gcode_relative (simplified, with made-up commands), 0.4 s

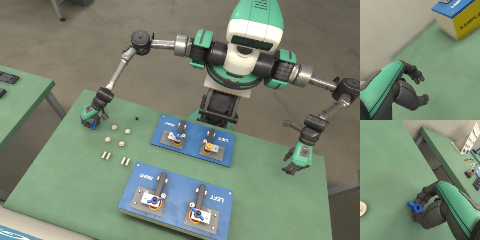R 519 -639 16, 0 0 -100, 55 -83 0, 18, tips 15 28 124, 24 62 125, 6 60 125, -10 40 66, -21 39 59. L 500 302 152, 1 -1 -100, -100 0 -1, 32, tips 15 -23 124, 24 -70 126, 6 -70 126, -10 -40 66, -21 -39 60. Base. Camera 947 -126 990, -52 -8 -85, -27 96 8

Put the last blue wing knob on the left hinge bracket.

T1 G91 G1 X0.1 Y0.1 Z5.8 A0.0 B0.0 C0.0 S1.6
T1 M100 (thumb) 0.3 3.7 -0.5
T1 M100 (index) -0.5 -3.1 -0.1
T1 M100 (middle) 0.2 -2.3 -0.8
T1 M100 (ring) 0.0 -0.1 -4.5
T1 M100 (little) 0.5 0.4 -4.0
T2 G91 G1 X0.0 Y0.0 Z0.0 A0.0 B0.0 C0.0 S31.9
